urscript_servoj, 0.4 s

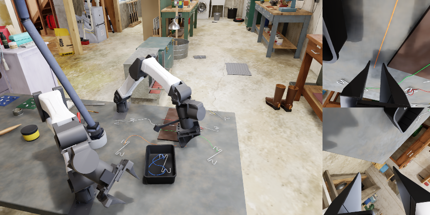R joints -51 -51 146 47 55 5, 240 -359 917, 76 -2 -65, 45 74 51, 75. L joints 42 43 69 57 97 40, 405 -14 814, 23 -3 -97, 1 100 -3, 28. Camera 381 -802 1459, -7 86 -50, 100 6 -3
servoj([-0.8829, -0.8831, 2.5414, 0.8250, 0.9544, 0.0821]) # right
rq_move(0) # right
servoj([0.7260, 0.7548, 1.1968, 0.9901, 1.7013, 0.7064]) # left
rq_move(160) # left

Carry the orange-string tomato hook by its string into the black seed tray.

servoj([0.7259, 0.7562, 1.1962, 0.9858, 1.7105, 0.7072]) # left
rq_move(255) # left
